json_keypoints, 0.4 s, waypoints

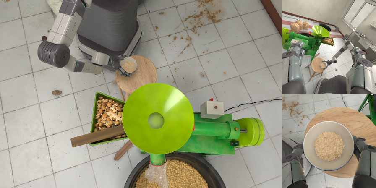R 344 -310 497, 58 41 -71, 58 -82 0, 112, tips 0 -66 145, 12 62 147, -12 63 146. L 487 30 1236, 13 -94 -30, -89 -24 39, 126, tips 0 75 145, 12 -74 147, -12 -74 147. Camera 646 -827 1817, -10 28 -96, 89 45 4
{"right": {"points": [275.3, -359.1, 582.0, 306.4, -256.1, 497.3, 382.4, -363.9, 496.8], "thumb": [0.0, -66.2, 145.0], "index": [11.5, 62.3, 146.6], "middle": [-11.5, 63.3, 146.2]}, "left": {"points": [471.6, 143.0, 1272.4, 421.7, 11.9, 1264.0, 551.8, 47.4, 1207.7], "thumb": [0.0, 75.1, 145.4], "index": [11.5, -74.1, 146.5], "middle": [-11.5, -74.1, 146.5]}}

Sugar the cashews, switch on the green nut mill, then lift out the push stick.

{"right": {"points": [275.3, -359.1, 582.6, 311.7, -263.7, 497.8, 377.0, -356.5, 497.5], "thumb": [0.0, -37.2, 148.5], "index": [11.5, 40.1, 149.1], "middle": [-11.5, 39.4, 149.1]}, "left": {"points": [471.6, 142.9, 1272.4, 421.7, 11.9, 1264.0, 551.8, 47.3, 1207.8]}}
